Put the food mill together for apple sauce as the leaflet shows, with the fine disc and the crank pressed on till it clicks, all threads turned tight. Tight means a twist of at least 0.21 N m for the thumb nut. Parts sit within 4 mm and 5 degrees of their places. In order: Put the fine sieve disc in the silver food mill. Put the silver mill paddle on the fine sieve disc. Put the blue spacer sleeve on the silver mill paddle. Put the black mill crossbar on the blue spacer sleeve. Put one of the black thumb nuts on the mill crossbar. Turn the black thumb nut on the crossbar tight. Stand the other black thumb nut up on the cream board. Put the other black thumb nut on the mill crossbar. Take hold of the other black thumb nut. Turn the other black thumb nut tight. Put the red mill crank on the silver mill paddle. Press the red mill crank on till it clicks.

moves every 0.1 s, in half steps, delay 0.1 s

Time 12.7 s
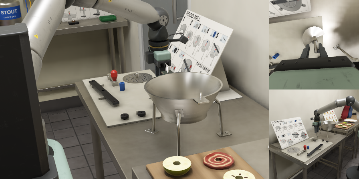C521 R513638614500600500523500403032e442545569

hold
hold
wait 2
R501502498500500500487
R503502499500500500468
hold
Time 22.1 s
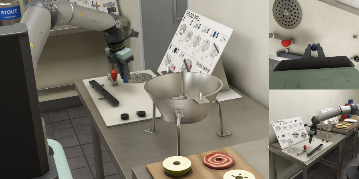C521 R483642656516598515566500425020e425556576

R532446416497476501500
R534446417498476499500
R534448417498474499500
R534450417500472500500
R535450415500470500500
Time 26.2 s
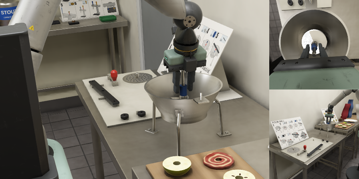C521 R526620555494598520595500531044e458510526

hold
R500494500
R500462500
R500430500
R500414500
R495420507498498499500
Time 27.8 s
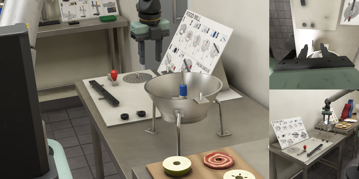C521 R501608590495599509592500540044e440509536

R453544578500500500500
R452546580
R452546580501500498500
R453546578
R453546578498500499500
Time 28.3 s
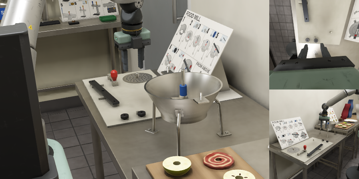C521 R487621613496600509592500540044e436519550

R453548578
R453548578498500499500
R454548576497500497500
R454550576497500497500e475566555
R453548578496500499500
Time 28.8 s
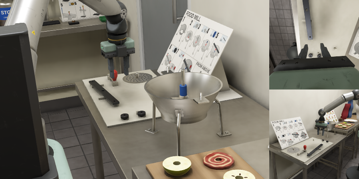C521 R474634634498600506592500540044e431535565

R453548578494500498500
R454550576494500498500
R452552574496500499500
R459554568497500497500
R475558544
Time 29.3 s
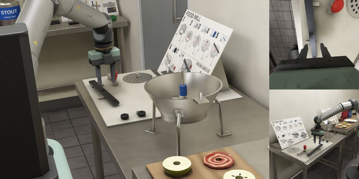C521 R461648655499600500592500540044e429561578

R488558519
R498534506
hold
R500500500
hold
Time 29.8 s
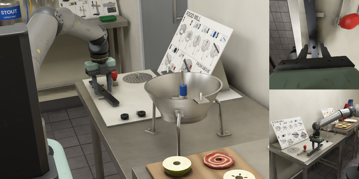C521 R458657660500600500592500540044e429568579

hold
hold
R501500498500498500492
R501500498499498502460
R500498500499500502464
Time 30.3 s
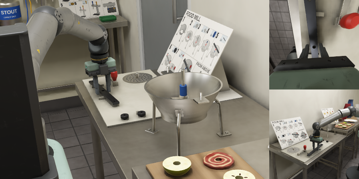C521 R458658659500600500591500540025e429568579

R500498500500500500500
hold
R501494498
R509468486
R518438470
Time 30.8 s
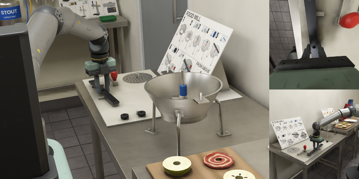C521 R459655658500600500591500541026e429564579

R528426449500502500500
R536430434e490410464
R539432427500502500500
R539434427498502499500
R543434427498502499500
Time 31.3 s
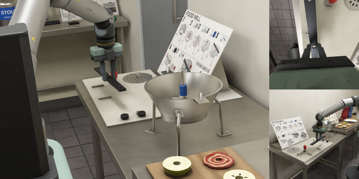C521 R468636641500600501592500539026e428540568

R545436427
R546438425
R546440425
R548440426497502501500
R550442425
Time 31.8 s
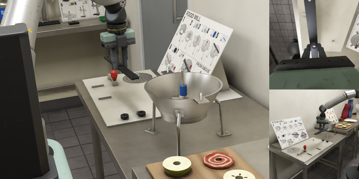C521 R481619620500600500592500538026e432522554

R550446425
R551448423e509460454
R554452422e508464456
R554458422500502500500e513468456
R555462418e515472454
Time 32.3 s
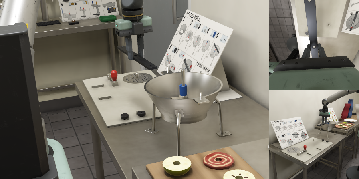C521 R496605599500600500593500537026e435512541

R556466416
R556470415
R556474415500502500500
R556476415
R558478415498502499500
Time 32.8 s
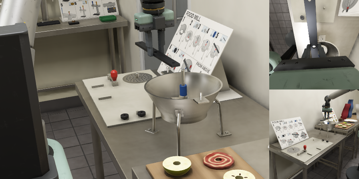C521 R512597575499600501593500536026e441506530

R558488415498506499500
R556502416500510500500
R545524432500510500500
R534540451498508499500
R518530477
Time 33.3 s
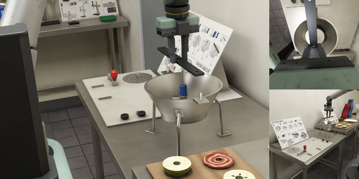C521 R526600555499600500596501529026e448506526

R505508493
hold
hold
R500508500
R500518500
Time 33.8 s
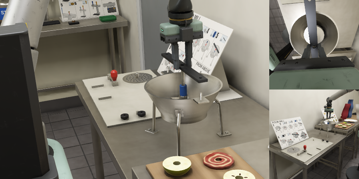C521 R526602554500600500596500529026e449507527

R500530500e506510513
R500536500e507512516
R500534500e508510512
R500528500e507508509
R500526500e507506509
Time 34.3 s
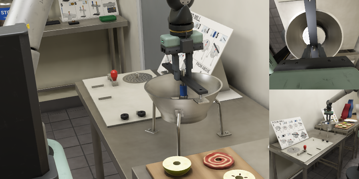C521 R526611554500600499596500529026e451509530

R500524500e507506509
R500516500502500501500
hold
hold
hold
R500502500500500500516
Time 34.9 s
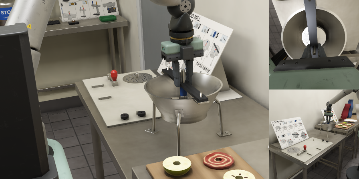C521 R526615554500600500596500529026e452510531

hold
hold
hold
R500480500
R500444500
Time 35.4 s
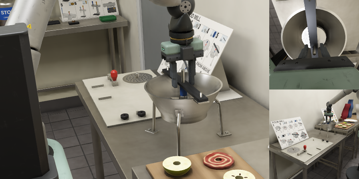C521 R527613554500600500596500529042e451510531

R496424505500496500500
R494424510500488500500
R488442519500480500500
R482466530500470500500
R473488543500464500500
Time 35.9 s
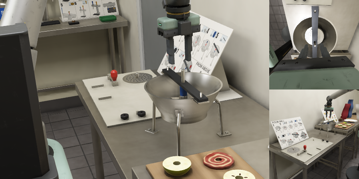C521 R524596559500600500590500543042e446505525

R459504557500464500500
R448516564500464500500
R441528570500464500500
R441538570500464500500
R441548565500464500500
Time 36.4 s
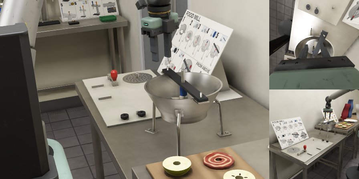C521 R509602576500600500569500572042e442506528

R445558560500466500500e489516534
R448566557500466500500e493522540
R449570555500464500500e498524540
R451572550502464501500e500524539
R454576542502464501500
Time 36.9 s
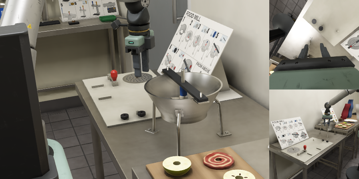C521 R494620592500600500541500591042e441512539

R459578535500464500500
R461580528500464500500
R462582522502464501500
R464584516502466501500
R467584513501468498500
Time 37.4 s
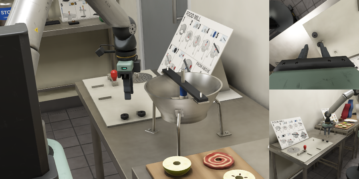C521 R483643599499600500507500600042e444520549

R474580512501476498500
R487572506500488500500
R497550501
R500520500
R500502500502500501500
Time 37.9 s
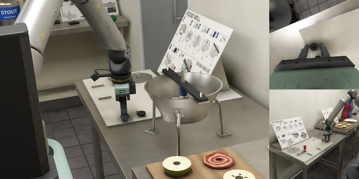C521 R480659600500600500496500600042e447529556

hold
hold
R500500500500500500494
R503500499500500500460
R503500499500500500460
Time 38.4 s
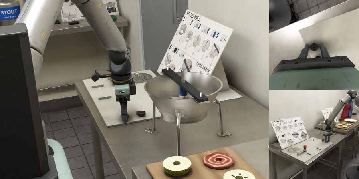C521 R480659600500600500496500600026e447529556

hold
hold
R501494498
R501462492
R503428482500502500500e475454465
R504410467500504500500
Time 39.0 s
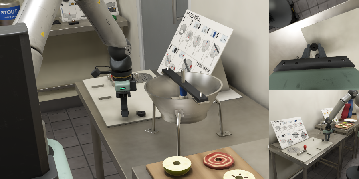C521 R481651598500600501496499600026e445523551

R508408456498506499500
R519412445498508499500
R524416438500510500500
R528420433499510502500
R530422432497510501500
